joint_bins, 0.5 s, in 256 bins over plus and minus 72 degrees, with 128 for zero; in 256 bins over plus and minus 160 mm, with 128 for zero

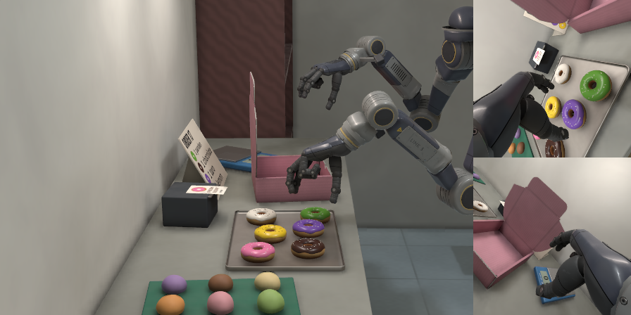R joints 73 45 -54 119 62 -71 -6, 491 -246 210, 42 18 -89, 81 36 46, 80, tips 15 -1 124, 24 94 126, 6 94 125, -10 40 66, -21 39 59. L joints 10 32 4 99 16 -88 -48, 568 266 96, 25 23 -94, -83 54 -9, 83, tips 15 2 124, 24 -96 126, 6 -96 125, -10 -40 66, -21 -39 60. Torso joints 522. Base. Camera 785 1883 618, -3 -97 -26, -100 4 -2

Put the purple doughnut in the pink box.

128 128 128 128 128 128 128 213 128 128 128 128 128 128 128 128 128 128 128 128 128 128 128 130 129 127 121 126 132 121 220 128 128 128 128 128 128 128 128 128 128 128 128 128 128 128 128 128 128 128
